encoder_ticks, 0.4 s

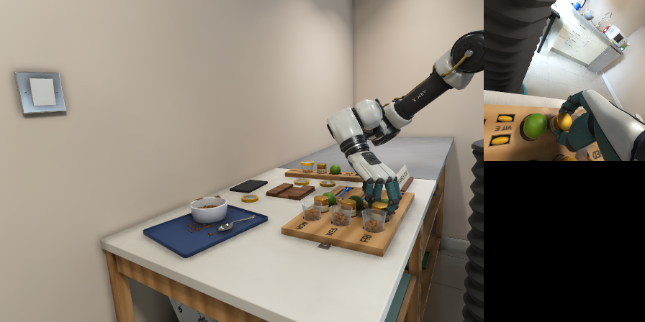R joints -4 53 129 82 -81 -46, 331 -256 48, -1 -1 -100, 19 98 -1, 27, tips 15 26 124, 24 69 125, 6 69 125, -10 43 56, -22 42 51. Torso joints 334. Base. Camera 970 153 316, -53 -83 -18, -84 54 -7
1998,2654,3513,2986,1124,1525,27,15,26,124,24,69,125,6,69,125,-10,43,56,-22,42,51,334,0,0,2048

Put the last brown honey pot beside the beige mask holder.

1997,2655,3514,2986,1125,1526,29,15,24,124,24,71,125,6,71,125,-11,44,55,-22,42,51,334,0,0,2048
